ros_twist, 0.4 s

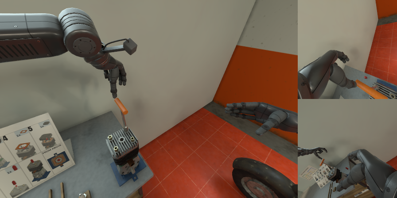R 279 -353 371, 1 98 -17, 100 -2 -6, 96, tips 15 -12 123, 21 106 124, 4 106 125, -13 107 122, -28 104 102. L 467 43 408, 0 -1 -100, -96 27 0, 73, tips 15 1 125, 24 -86 126, 6 -88 126, -10 -40 66, -22 -40 59. Base. Camera 76 -15 639, 79 -12 -61, -15 -99 0

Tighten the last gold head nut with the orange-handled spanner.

right_twist: {linear: {x: -0.001, y: 0.000, z: 0.000}, angular: {x: 0.00, y: 0.00, z: 0.00}}
right_gripper: {position: 0.096}
right_thumb: {thumb_x: 0.000, thumb_y: 0.000, thumb_z: 0.000}
right_index: {index_x: 0.000, index_y: 0.000, index_z: 0.000}
right_middle: {middle_x: 0.000, middle_y: 0.000, middle_z: 0.000}
right_ring: {ring_x: 0.000, ring_y: 0.000, ring_z: 0.000}
right_little: {little_x: 0.000, little_y: 0.000, little_z: 0.000}
left_twist: {linear: {x: -0.067, y: -0.009, z: 0.002}, angular: {x: -0.01, y: 0.00, z: 1.34}}
left_gripper: {position: 0.059}
left_thumb: {thumb_x: 0.001, thumb_y: -0.015, thumb_z: 0.000}
left_index: {index_x: 0.000, index_y: 0.019, index_z: 0.000}
left_middle: {middle_x: 0.000, middle_y: 0.015, middle_z: -0.001}
left_ring: {ring_x: 0.000, ring_y: 0.000, ring_z: 0.003}
left_little: {little_x: 0.000, little_y: 0.002, little_z: 0.001}
cmd_vel: {linear: {x: 0.000, y: 0.000}, angular: {z: 0.000}}
